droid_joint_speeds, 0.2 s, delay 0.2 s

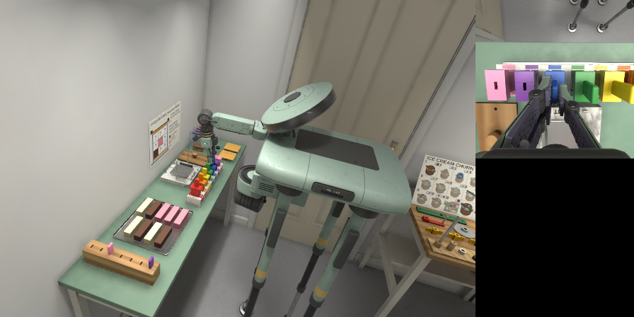R joints 99 106 -81 108 -70 106 10, 511 -316 135, -21 -1 -98, -1 100 0, 8. Torso joints 618. Base. Camera 139 878 947, 16 -83 -53, -95 -27 14

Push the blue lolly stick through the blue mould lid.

[0.01, 0.00, 0.01, -0.01, 0.02, 0.00, 0.01, 1.00, -0.001, 0.000, 0.000, 0.00]
